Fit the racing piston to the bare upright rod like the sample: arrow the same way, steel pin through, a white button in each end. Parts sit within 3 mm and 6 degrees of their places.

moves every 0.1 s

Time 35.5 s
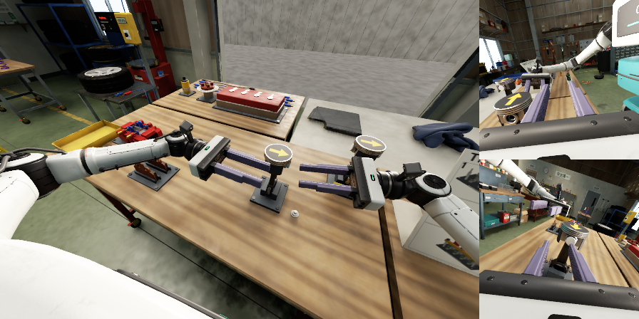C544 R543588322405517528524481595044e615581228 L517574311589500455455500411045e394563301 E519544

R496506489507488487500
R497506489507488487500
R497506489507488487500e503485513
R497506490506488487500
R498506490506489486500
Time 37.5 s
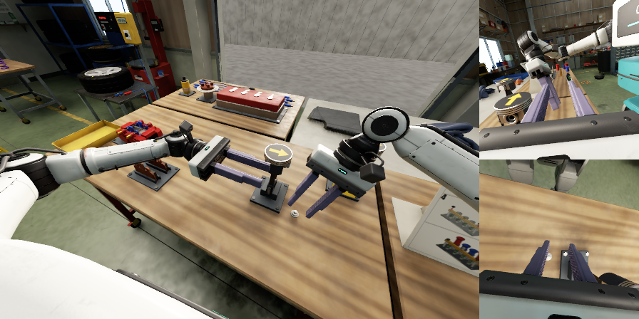C544 R542604305465593489417474548044e611558254 L517574311589500455455500411045e394563301 E519544

R505514506506488487500
R507516510506488487500
R508517513507489487500
R508517514507489487500
R507517514507489488500
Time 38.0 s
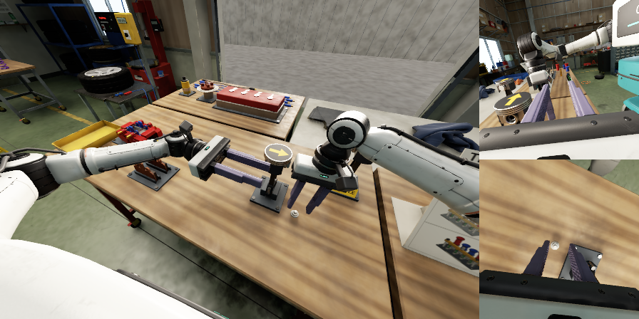C544 R546613312491599496404492526044e605556261 L517574311589500455455500411045e394563301 E519544

R506514512506491490500
R505510508504493493500
R503505504502496496500
hold
hold
R500500500
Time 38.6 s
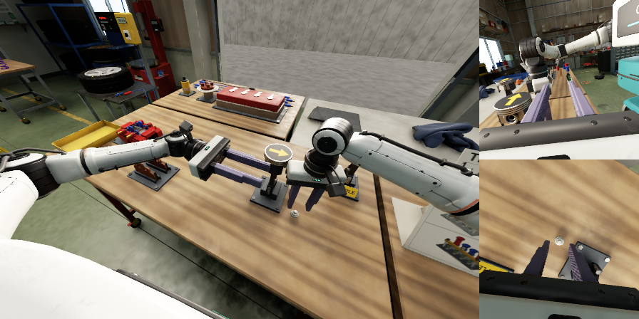C544 R548616315500600500401500517044e602556263 L517574311589500455455500411045e394563301 E519544

R500502500
R499510500
R499519500e499506499
R500520500e499506499
R500516500
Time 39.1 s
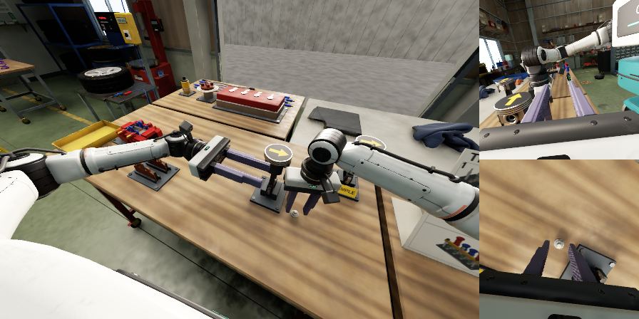C544 R548624315500600500401500517044e602558263 L517574311589500455455500411045e394563301 E519544

R500509500
R500503500
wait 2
R500500500500500500460
R500500500500500500460
R500500500500500500460
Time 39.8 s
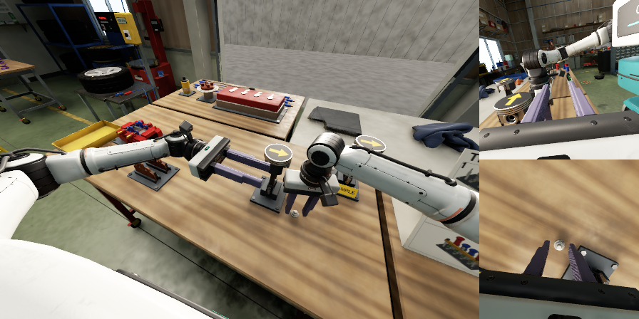C544 R548625315500600500401500517034e602559262 L517574311589500455455500411045e394563301 E519544

R500500500500500500466
hold
hold
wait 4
R499483499
R498467498499502502500
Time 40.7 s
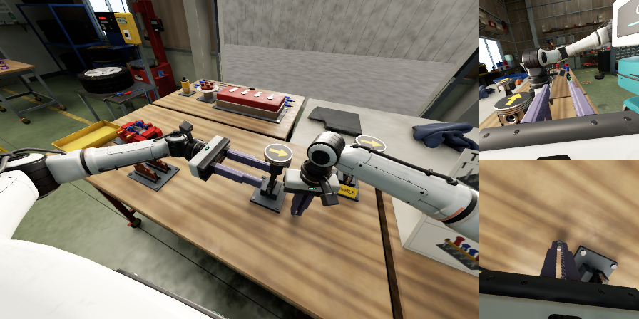C544 R547623314500600500401500517010e602558262 L517574311589500455455500411045e394563301 E519544

R493464493497506506500 L500500500
R488469488494509510500
R485473487493511513500
R485476486493512513500
R486479487493512513500
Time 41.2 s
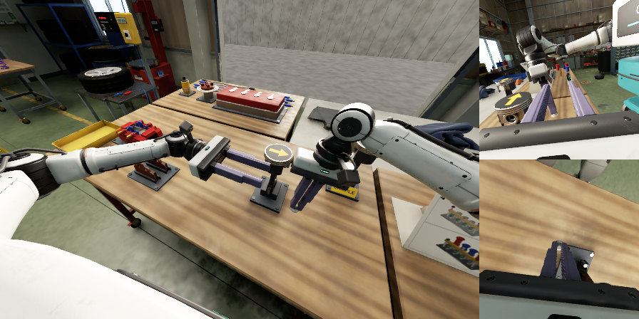C544 R541606309481598493407484535010e605555261 L517574311589500455455500411045e394563301 E519544

R486480489493512514500e509501492
R487482491493512514500
R489483493493512513500
R490486494493511513500
R491487495493511513500
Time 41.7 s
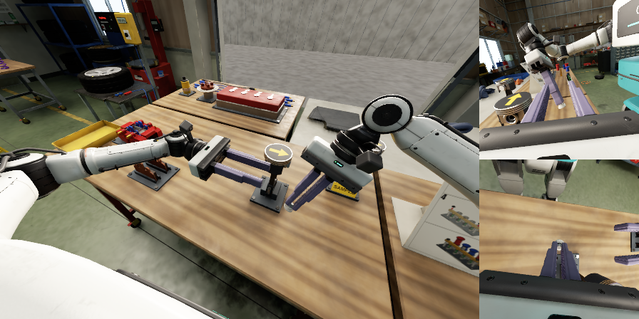C544 R534596304454588488424469557010e610557255 L517574311589500455455500411045e394563301 E519544

R491489497493512514500
R492490498493512514500
R493490499493512513500
R494491500494512513500
R494492500494511513500
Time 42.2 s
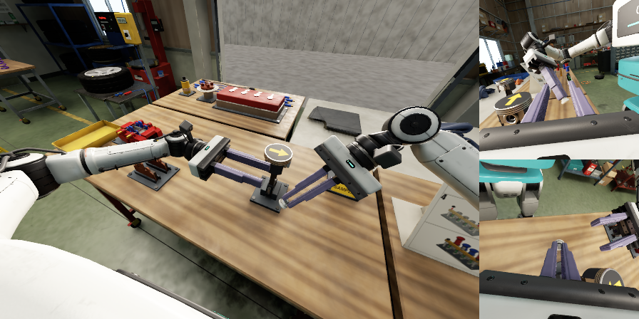C544 R530590303431572491449461577010e614564248 L517574311589500455455500411045e394563301 E519544

R495492501493511513500
R495492502493512513500
R495492502494512514500
R495492501494512514500
R496492502493512513500
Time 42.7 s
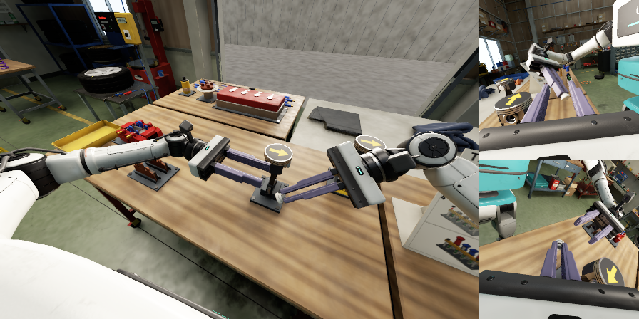C544 R527585304414551502479462590010e617571238 L517574311589500455455500411045e394563301 E519544

R496492502493511513500
R496492502493511513500
R496491502494512513500
R497491503494512513500
R497492503493512514500
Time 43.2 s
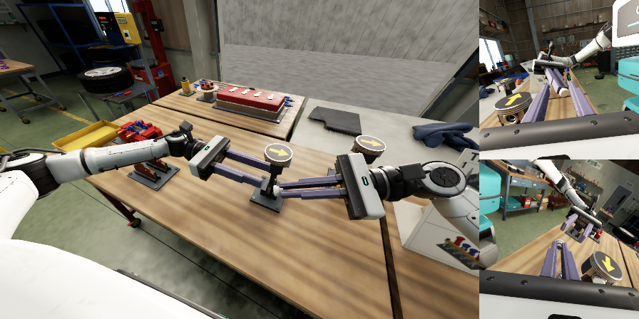C544 R525580305406530517508472596010e619577227 L517574311589500455455500411045e394563301 E519544

R497492503493512514500
R498491503494512513500
R498492503494511513500
R498492503493511513500
R498493503493511513500
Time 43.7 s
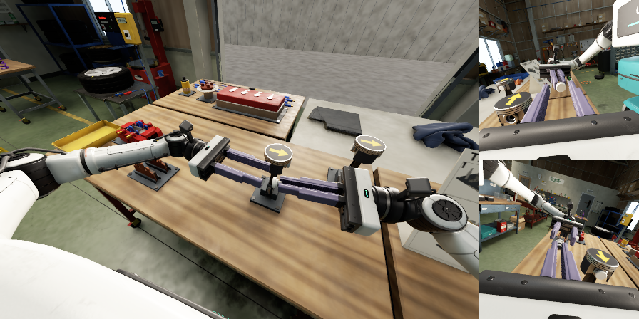C544 R524576307407509536535490593010e619583216 L517574311589500455455500411045e394563301 E519544

R499494502495509511500
R499496501497507508500
R500498501
R500499500
R500500500500500500500
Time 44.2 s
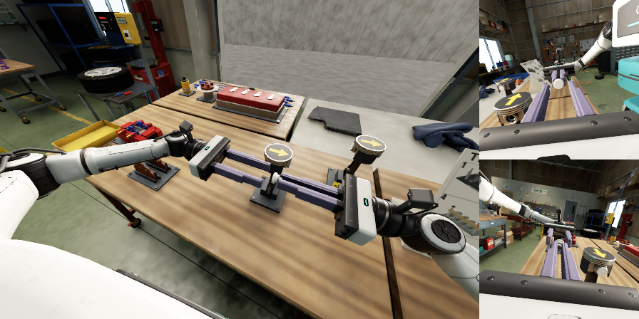C544 R524574308411500545545500589010e618585211 L517574311589500455455500411045e394563301 E519544

hold
R500500500 L501500499
L505500498
L510500496
L511499495500499500500
L509499495
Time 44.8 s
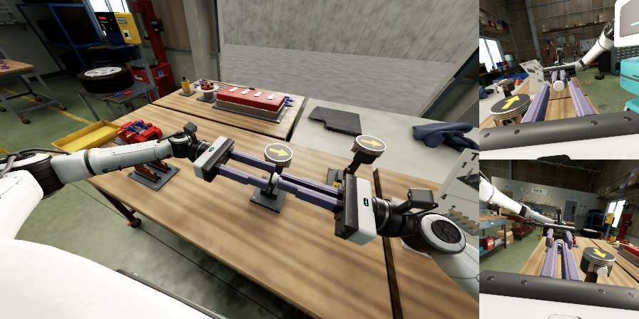C544 R524574308411500545545500589010e617585211 L520574310589500455455500411045e396564302 E519544

L505500497
hold
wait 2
L500500500500500500460
L500500500500500500460
L500500500500500500460
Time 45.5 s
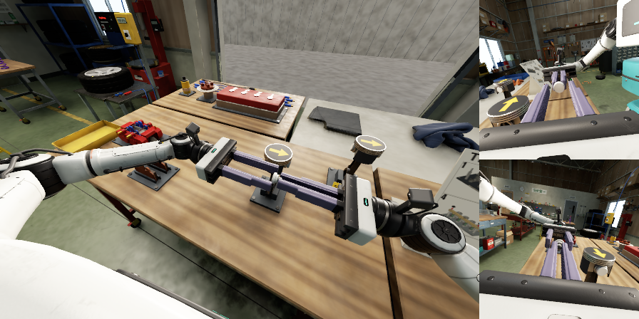C544 R524574308411500545545500589010e618585211 L522574309590500456456500410037e396564302 E519544

hold
L500500500500500500474
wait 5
R500500500500500500534
hold
hold
hold
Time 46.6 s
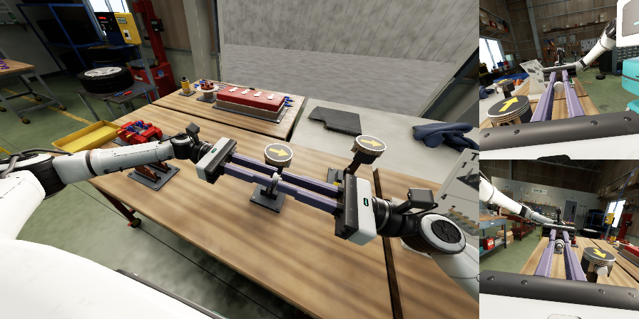C544 R524574308411500545545500589033e618585211 L522574309590500456456500410024e396564302 E519544

hold
hold
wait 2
R512500495e506493490 L487500507
R524502492e507492482 L475502516
R528509503 L475506528
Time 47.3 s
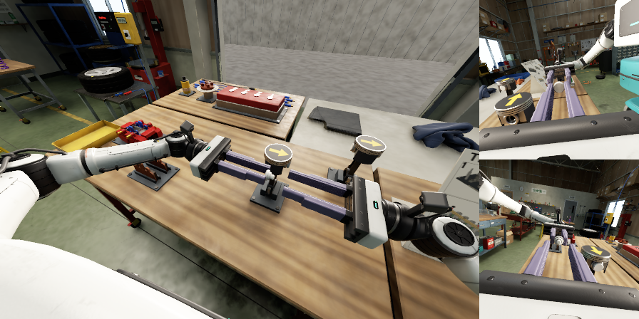C544 R529575306411500545545500589044e619583207 L516574312590500456456501410024e394563301 E519544

R527517520 L481511538499501500500
R520520532 L485514545
R512519536 L489514546
R506516530 L498515543e532505520
R504512521 L508515539
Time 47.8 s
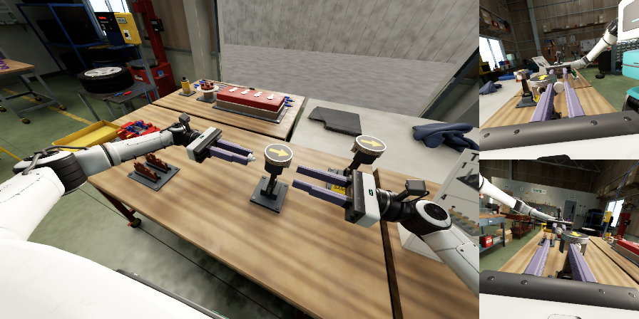C544 R539584320411499545545500589044e614589217 L509582336589499454454500411024e405566307 E519544

R502506511 L517512526500500501500
L521508512
L514504504
R500501500 L505501501
R500501500
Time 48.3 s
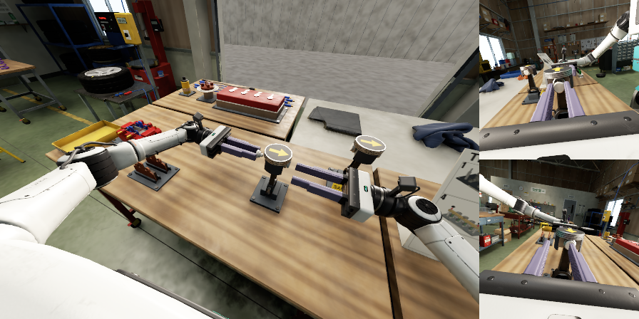C544 R539586323411500545545500589044e613589219 L516585343589500454454499411024e417568312 E519544

L500500500
L501500500
R497500502 L504500498
R493499503 L508500496500499500500
R491499504 L509500495
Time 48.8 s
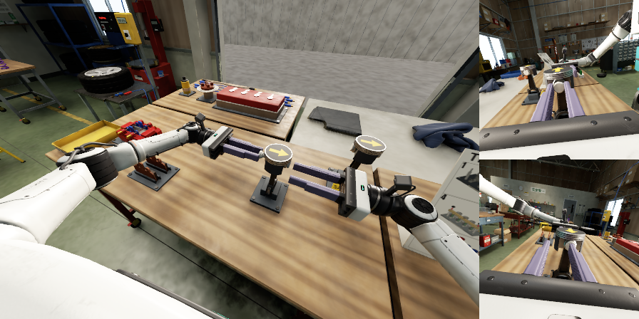C544 R537586324411500545545500589044e612590220 L519585342589500455455499411024e417568312 E519544

R492499503 L508500496
R496500502 L508500497
R499500501 L508500496
hold
L501500499
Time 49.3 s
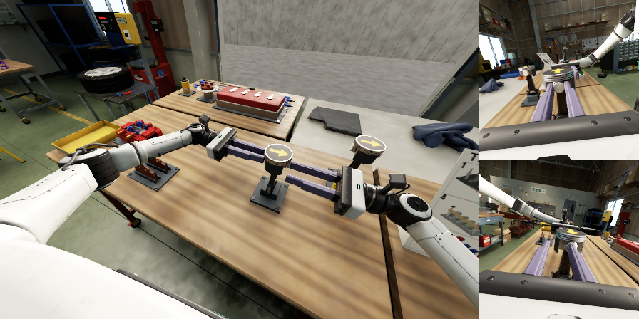C544 R536585325411500545545500589044e611590221 L522585340589500455455499411024e417569312 E519544

hold
hold
L500500500500500500520
hold
hold
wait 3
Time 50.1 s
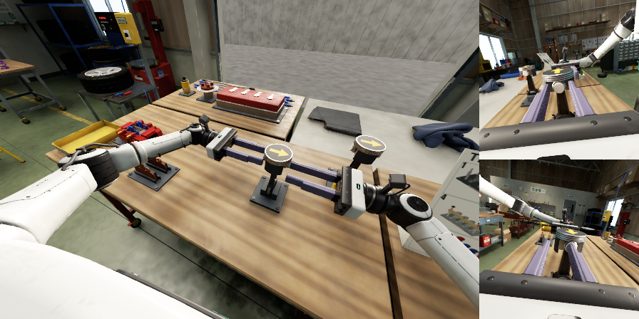C544 R536585325411500545545500589044e611590221 L522585340589500455455499411044e417569312 E519544

L496500501499500500500
L492499501498500501500
L491499495494500503500
L492498488491501504500
L493498487490501505500
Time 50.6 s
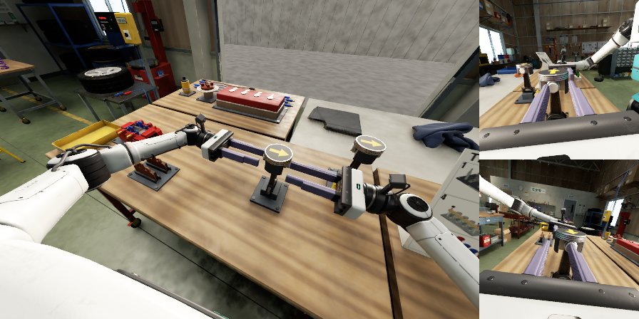C544 R536585325411500545545500589044e611590221 L518585337589500455455488411044e413568311 E519544

L495498489492501504500
L499499493496500502500
L502499497
L502499499
R499500501 L502500499
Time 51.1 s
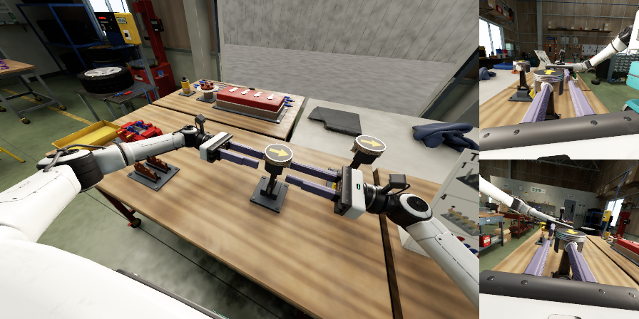C544 R536585325411500545545500589044e611590221 L518584334589500455455482412044e410567309 E519544

L502502499506500497500
L501503499512500494500
L501504499514501493500
L501504500514501493500e503502500
L501505500514500493500e502502500
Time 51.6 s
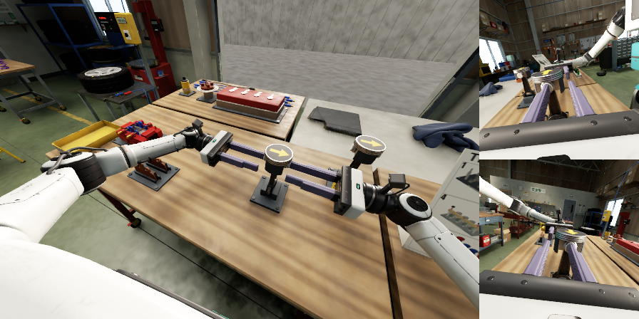C544 R536585325411500545545500589044e611590221 L518586334589500454454507411044e411569309 E519544

L501504500514500493500
R500500500 L501502500508500496500
R500500499 L500501500
R501500499 L499500500501500500500
R504500499 L497500501
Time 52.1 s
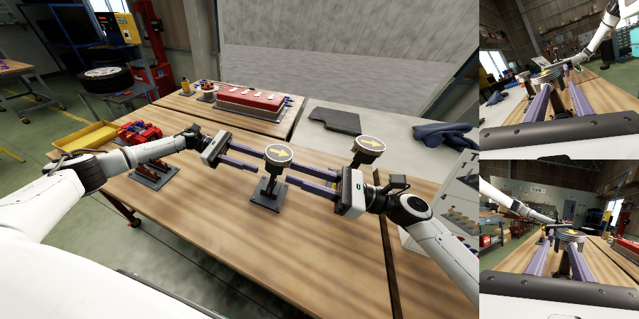C544 R536585325411500545545500589044e611590221 L518587334589500455455519413044e411570309 E519544

R512500494 L488500506
R522500489 L478500511
R529500485 L471500515
R532500484 L468500517
R528500486 L472500514
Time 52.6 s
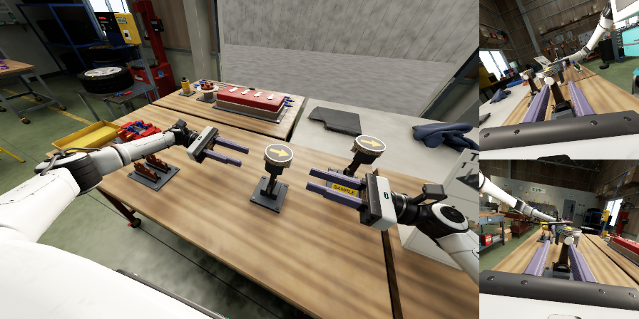C544 R550585318411500546546500589044e615588213 L504587342589500455456519412044e409569308 E519544

R520500490500500500500 L480500509
R510500495 L490500505
hold
hold
hold
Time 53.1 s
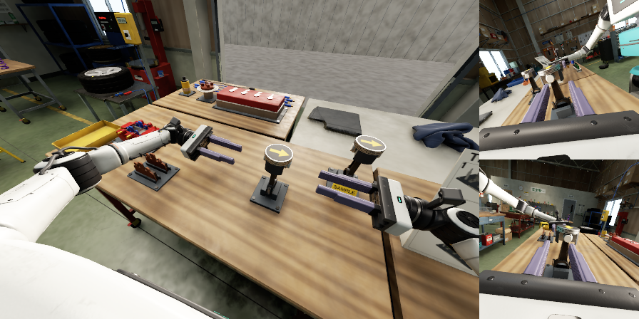C544 R553585316411500546546500589044e617586210 L500587343589500455455519412044e408568308 E519544

hold
hold
hold
hold
hold
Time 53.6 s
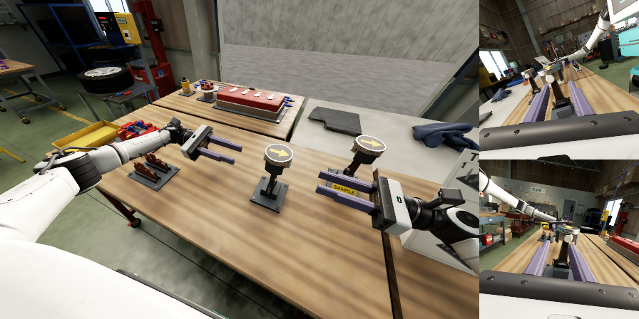C544 R553585316411500546546500589044e617586210 L500587343589500455455519413044e409568308 E519544

done
